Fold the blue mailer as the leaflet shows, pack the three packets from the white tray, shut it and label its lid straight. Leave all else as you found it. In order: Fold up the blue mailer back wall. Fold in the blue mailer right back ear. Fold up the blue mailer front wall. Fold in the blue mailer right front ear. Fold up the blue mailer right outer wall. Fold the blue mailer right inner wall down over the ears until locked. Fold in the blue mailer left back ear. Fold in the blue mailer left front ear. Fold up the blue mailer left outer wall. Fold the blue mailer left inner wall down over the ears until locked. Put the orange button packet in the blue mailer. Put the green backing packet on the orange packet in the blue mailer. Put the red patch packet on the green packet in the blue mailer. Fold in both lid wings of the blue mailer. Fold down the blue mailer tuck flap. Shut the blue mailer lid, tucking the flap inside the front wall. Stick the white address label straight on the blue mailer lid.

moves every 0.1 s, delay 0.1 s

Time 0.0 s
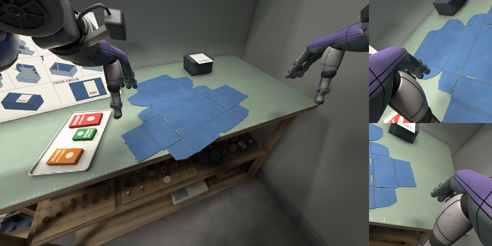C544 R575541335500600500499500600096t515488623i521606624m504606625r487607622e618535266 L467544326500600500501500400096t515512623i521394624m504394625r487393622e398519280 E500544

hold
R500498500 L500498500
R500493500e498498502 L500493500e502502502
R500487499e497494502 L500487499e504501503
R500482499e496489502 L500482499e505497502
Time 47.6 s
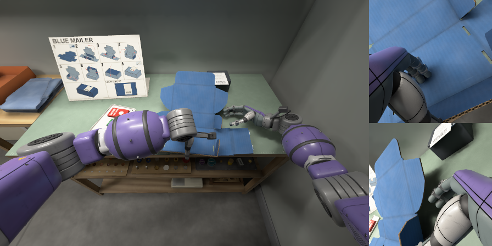C549 R551613363403522489493519598075t515502625i521592625m504591626r488592621e590580272 L504620327499598478497478402076t516495624i521403625m504405625r488404622e431570292 E500550

R527497492504512497500e521506466
R527497493505512496500e517504469
R533497493507507495500
R540498492508502493500
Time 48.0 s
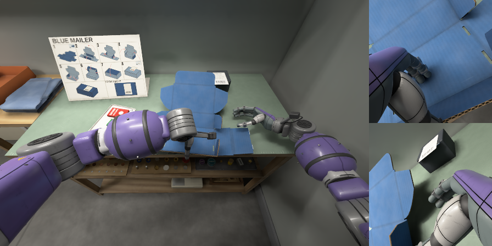C549 R563612360404528507511511599075t515502625i521592625m504591626r488592621e598582260 L504620327499598478497478402076t516495624i521403625m504405625r488404622e431570292 E500550

R540504492511500492500
R530510493513500492500
R513517495512500493500
R494520498509500494500
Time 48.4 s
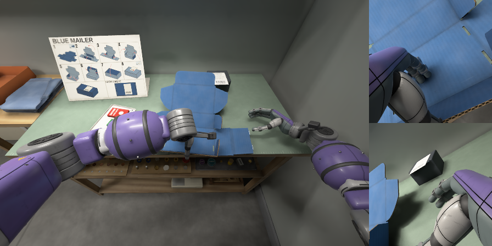C549 R578614357408538514512493599075t515502625i521592625m504591626r488592621e598582258 L504620327499598478497478402076t516495624i521403625m504405625r488404622e431570292 E500550

R475514503505500497500
R465505505
R475501504
R491500502
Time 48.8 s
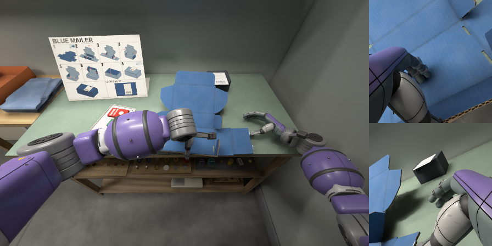C549 R567619357410540516511486598075t515502625i521592625m504591626r488592621e594587256 L504620327499598478497478402076t516495624i521403625m504405625r488404622e431570292 E500550

hold
R500502501500500500500
hold
hold
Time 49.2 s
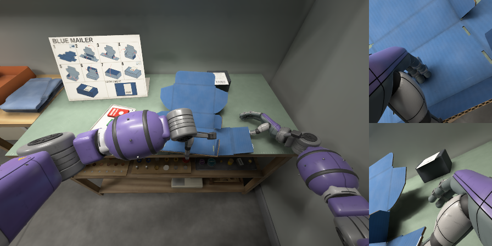C549 R567619357410540516511486598075t515502625i521592625m504591626r488592621e594587256 L504620327499598478497478402076t516495624i521403625m504405625r488404622e431570292 E500550

hold
hold
hold
R500502502
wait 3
L499509501495500500500
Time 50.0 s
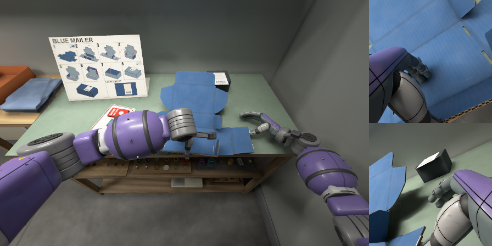C549 R566619357410540516511486598075t515502625i521592625m504591626r488592621e594587257 L504620327499598478497478402076t516495624i521403625m504405625r488404622e431570292 E500550

L500508501492500501500
L500507501492500501500
L500508501492500501500
L499508501492500500500t501493500
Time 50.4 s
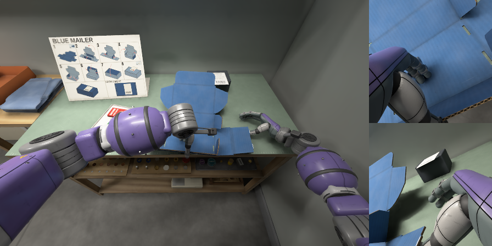C549 R567619357410540516511486598075t515502625i521592625m504591626r488592621e594587257 L504619328499596472497472404073t516492624i521403625m504406626r488404622e432569293 E500550

L499508500492500501500t501492499
L499508500492501501500t501491499
L499508500492501501500t501492498
Lt501493498
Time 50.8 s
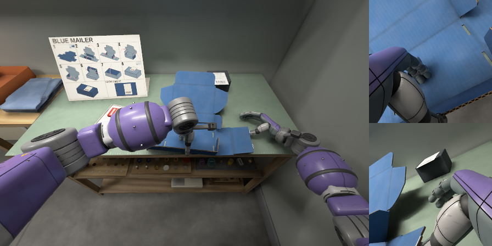C549 R567619357410540516511486598075t515502625i521592625m504591626r488592621e594587257 L504618329498594466497466406066t517486623i521404625m504406626r488404622e433568294 E500550

hold
hold
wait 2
Lt500495503
hold
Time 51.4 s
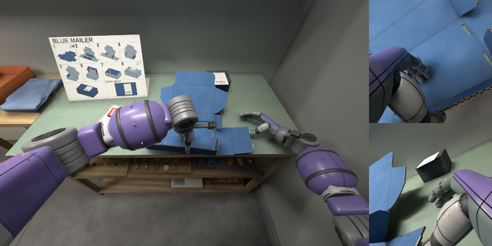C549 R567619357410540516511486598075t515502625i521592625m504591626r488592621e594587257 L504618329498594466497466406063t518483622i521404625m504406626r488404622e433568294 E500550

Lt500495503
hold
hold
hold
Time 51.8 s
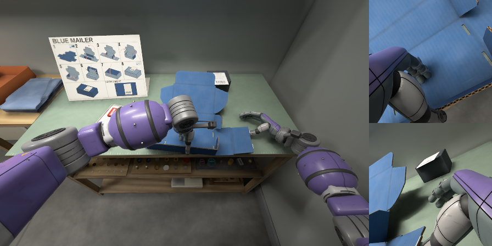C549 R567619357410540516511486598075t515502625i521592625m504591626r488592621e594587257 L504618329498594466497466406062t518482626i521404625m504406626r488404622e433568294 E500550

hold
hold
hold
R499491504496500502500 L499509498495500501500
R495482507492499505500e512489504 L500508499493500501500
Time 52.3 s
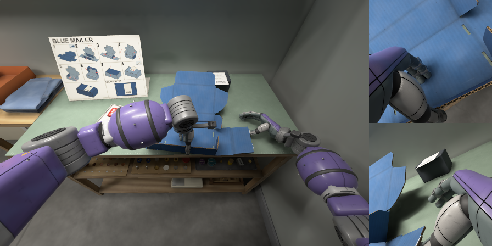C549 R566619357410540516511487598075t515502625i521592625m504591626r488592621e594586257 L504618329498594466497466406062t518482626i521404625m504405626r488404622e434568294 E500550

R486484508489498508500 L500508499492500501500
R476493508486498510500 L499508499493500501500
R471499508485498510500 L499509499494500501500
R471503508485498509500
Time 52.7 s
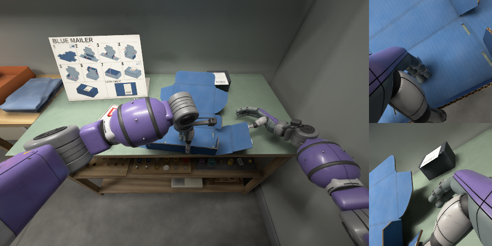C549 R559613360405531507509506599075t515502625i521592625m504591626r488592621e596583261 L504618329498592462497461408062t517481626i521403625m504405626r488404622e435568295 E500550

R472505508487498507500
R474506509491498504500
R477505509494497503500
R479503508497494504500
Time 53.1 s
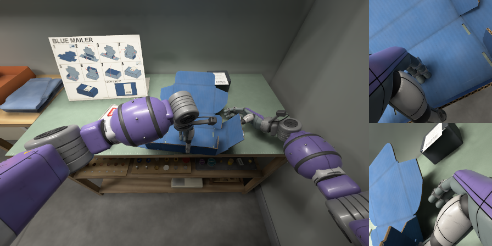C549 R547614363403522499505523597075t515501625i521592625m504591626r488592621e591583268 L504618329498592461498461408061t517481626i521404625m504405626r488404622e435568295 E500550

R479503506499490505500
R479503504500488505500t501502500
R487502502500492503500
R495501501500497501500
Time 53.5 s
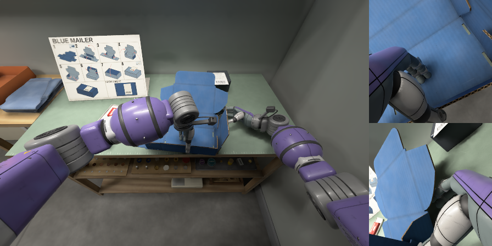C549 R539615364402515485489524596075t515501624i521592625m504591626r488592621e583581277 L504618329498592461498461408061t517481626i521404625m504405626r488404622e435568295 E500550

hold
Rt500501500
R499501500500500500500
R496500490499498502500
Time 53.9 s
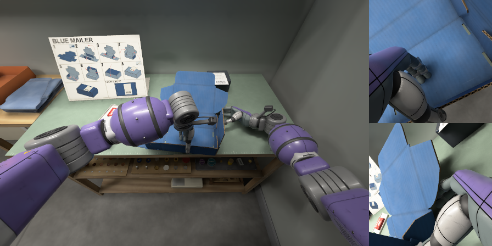C549 R538615363402515484488524596074t515502624i521592625m504591626r488592621e583581278 L504618329498592461498461408061t517481626i521404625m504405626r488404622e435568295 E500550

R494500480499495503500
R494500476499495503500 L499509497
R495498477499496504500
R495492480495499507500i499498501
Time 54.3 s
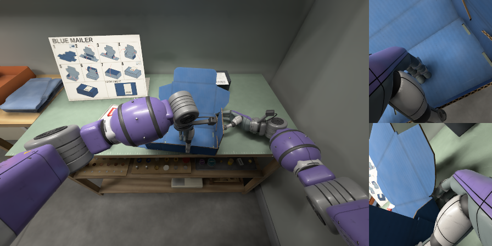C549 R536614354403510477480525595075t515503624i521594625m504591626r488592621e586585270 L504618329498592461498461408061t517481626i520404625m504405626r488404622e435568295 E500550

R495485485491502509500e513504480
R491482493489505509500i499497501
R486482500489508508500t501500500i500497501
R480490502492509506500t502500500i501500500m501498500
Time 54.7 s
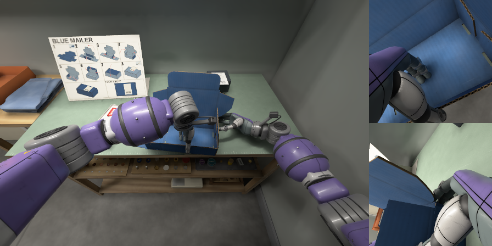C549 R533606350401496484483536592076t514501624i520591626m504594625r487596621e590586263 L504618329498592461498461408061t517481626i520404625m504405626r488404622e435568295 E500550

R477500502495508503500r500496501
R479510501500504498500r500495501
R483514500505501494500t500503501m500498500r500494501
R489513498507500492500t499504501m500498500r500494501
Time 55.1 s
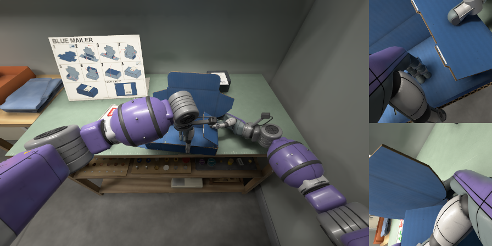C549 R525608351400497491490536593076t518500624i521591626m505592625r488594622e588589260 L504618329498592461498461408061t517481626i520404625m504405626r488404622e435568295 E500550

R494510498507499491500t498504501
R497507497507498491500t497503500r499495500
R498507497507499491500t496502500r499495500
R498506498504499494500t495501500m499498500
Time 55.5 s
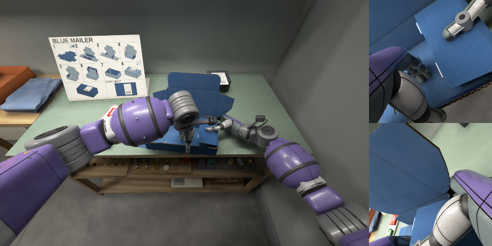C549 R524611350401510490493526596073t518504625i521591626m505592625r488593622e589589259 L504618329498592461498461408061t517481626i521404625m504405626r488404622e435568295 E500550

Rt494500499r499495500
R499504500500500499500t494499499
Rt495498499
R500504499r499496500
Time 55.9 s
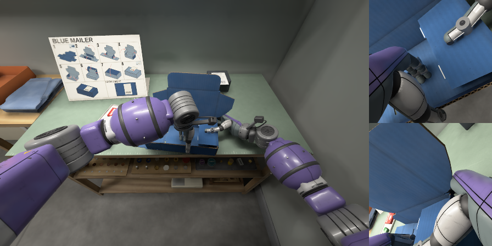C549 R524611350401512490493525597072t516504624i521591626m504592625r488592621e589589259 L505618329498592461498461408061t517481626i521404625m504405626r488404622e435568295 E500550

hold
Rt495497500 L499510497497500501500t500498500m500494500
L499511495504500500500t500499500m500498500
Rm499498499 L498512493510501499500t500501500m500499500
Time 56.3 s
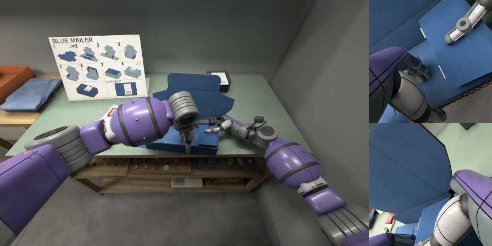C549 R524611350401512490493525597074t515502625i521591626m504592625r488592621e589589259 L504618328498594466498466406060t517480626i520404625m504406626r488404622e434568294 E500550

L498506494511501499500t500502500i500498500m500498500r500498500
Rt496499499 L499499498509501499500t500503500i500496500m500496500r500497500
Rt499502500i500499500m500499500r500498500 L502491508509504499500t500503500i500496500m500495500r500496500
Rt500508501i499497500m501498501r500498500 L504486514511507499500t499512499i500497500m500492500r500493500e497491505
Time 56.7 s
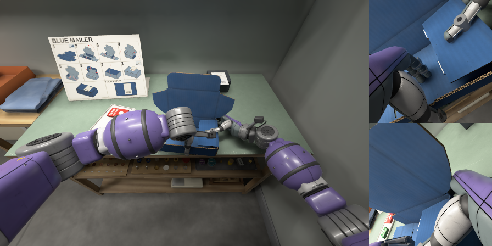C549 R523611349401512490493525597075t515500624i521591626m503590624r487591621e589589259 L504618329499598482494482402066t517483626i521401625m504403626r488401622e430569292 E500550

Rt500511501i499495500r500500501 L503483510513505499500t499520499i500495500m500492500r500493500e493492503
Rt499508500i500497500r500498500 L502480503516502497500t499519498m500495500r500496500e491497498
Rt498503500i500499500r500499500 L503480497517500496500t499513498i500499500m500500499r500501500e491501495
Rm500497500 L505481495517500495500t499503499i500503500m500503499r500503500
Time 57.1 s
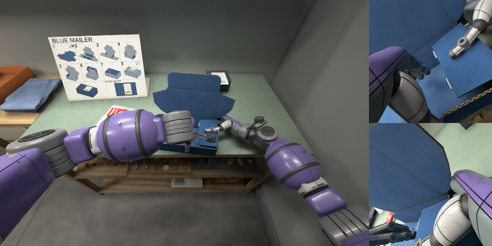C549 R523611349401512490493525597067t517507625i521588626m504590625r488591621e589589259 L506609332502600505489506401093t516504624i521397625m504396626r488395622e427568292 E500550

L512487494515500496500i500504500m500504499r500504500
Rt498500500 L519493494513500496500t500497501i500504500m500504500r500504500
L525501496508501496500i500503500m500504500r500504500
Rt497499500 L523510500502501496500i500503500m500504500r500504500
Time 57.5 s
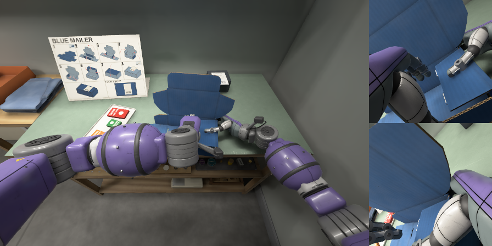C549 R523611349401512490493525596068t518506625i521588626m504589625r488591621e589589259 L513606331509597523489524404086t515503625i521402625m504401625r488400622e431571290 E500550

Ri500501500 L515515506497501495500r500503500e507504500
L506517509493501494500
L500512507494501495500
L499505503t500497500
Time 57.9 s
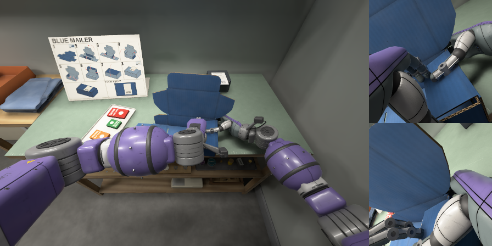C549 R523611349401512490493525597069t516505625i521589626m504589625r488591621e589589259 L518611333516597517490519402087t515506624i521404625m504404625r488403622e432573290 E500550

Lt499496500m499501501
Lt499495500i501500500
hold
Rm500499500 Lt500494501
